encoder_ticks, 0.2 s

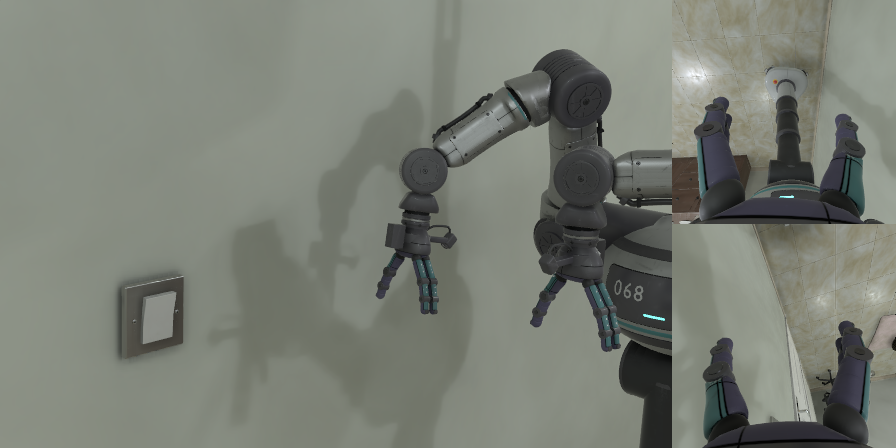R joints 162 -14 -24 118 33 -48 -127, 304 -235 1180, 15 3 -99, 6 100 4, 83, tips 0 -50 96, 8 49 97, -8 49 97. L joints 131 18 68 91 129 84 -27, 323 47 1214, 0 0 -100, 0 -100 0, 83, tips 0 50 96, 8 -49 97, -8 -49 97. Torso joints 465. Camera 1215 683 1530, -64 -75 -19, -76 64 4
3888,1891,1771,3385,2424,1507,603,83,0,-50,96,8,49,97,-8,49,97,3537,2253,2822,3084,3510,3002,1744,83,0,50,96,8,-49,97,-8,-49,97,465

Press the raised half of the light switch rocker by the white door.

3898,1905,1811,3379,2492,1586,624,83,0,-50,96,8,49,97,-8,49,97,3536,2252,2822,3084,3510,3001,1745,83,0,50,96,8,-49,97,-8,-49,97,465
